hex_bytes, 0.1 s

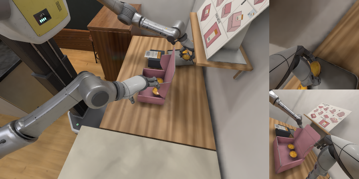R 23 442 305, 33 93 19, 80 -38 46, 104, tips 9 -10 133, 25 113 135, 6 113 135, -12 113 131. L 369 616 731, 8 99 8, -90 4 44, 55, tips 13 -14 134, 25 -83 135, 6 -87 135, -11 -80 131. Base. Camera 1478, -2 81 58, 100 3 0

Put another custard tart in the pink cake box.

8008008008008008000008008008008008008008008008008008008008368AD7688347F48339F3800800800800800800800800800800800800800800800
